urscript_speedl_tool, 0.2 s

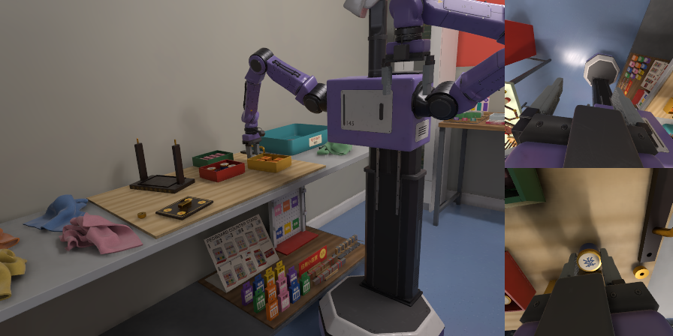R -31 466 1816, 0 100 0, 67 0 74, 42. L 396 100 969, 0 100 0, -70 0 72, 94. Base. Camera 510, -2 28 96, 100 8 0

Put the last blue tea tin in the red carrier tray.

speedl(in_tool([-0.013, -0.017, -0.144, 0.00, -0.01, 0.04]), a=5) # right
rq_move(168) # right
speedl(in_tool([0.000, 0.000, 0.000, 0.00, 0.00, 0.00]), a=5) # left
rq_move(0) # left
set_base([0.000, 0.000, 0.00])
